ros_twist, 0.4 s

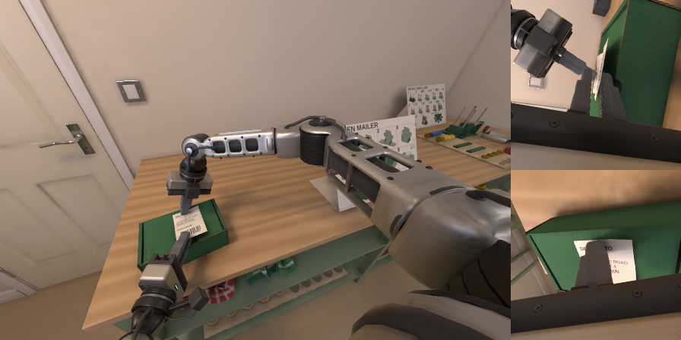R 522 -21 90, 0 38 -93, -1 -93 -38, 0. L 416 -6 95, 85 -51 -7, -7 3 -100, 12. Base. Head -29 35. Camera 116 -42 484, 71 -39 -58, -48 -88 0

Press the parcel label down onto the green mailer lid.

right_twist: {linear: {x: 0.000, y: 0.000, z: 0.000}, angular: {x: 0.00, y: 0.00, z: 0.00}}
right_gripper: {position: 0.000}
left_twist: {linear: {x: -0.028, y: 0.020, z: 0.003}, angular: {x: 0.00, y: 0.00, z: 0.00}}
left_gripper: {position: 0.012}
cmd_vel: {linear: {x: 0.000, y: 0.000}, angular: {z: 0.000}}
head: {pan: 0.00, tilt: 0.00}
